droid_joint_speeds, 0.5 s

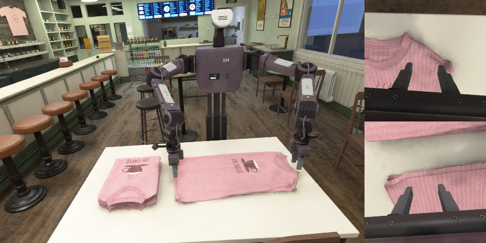R joints 90 29 -124 63 -58 14 35, 588 -265 100, 1 0 -100, -100 -6 -1, 47. L joints 80 45 -102 69 -68 0 24, 549 331 100, 1 0 -100, 100 -1 1, 47. Torso joints 832. Base. Camera 1413 -145 752, -91 -8 -42, -5 100 -7

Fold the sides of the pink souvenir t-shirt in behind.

[0.00, 0.02, 0.00, 0.04, -0.01, -0.02, 0.01, 0.57, -0.02, 0.00, 0.02, -0.01, 0.00, -0.01, 0.11, 0.57, 0.000, 0.000, 0.000, 0.000]
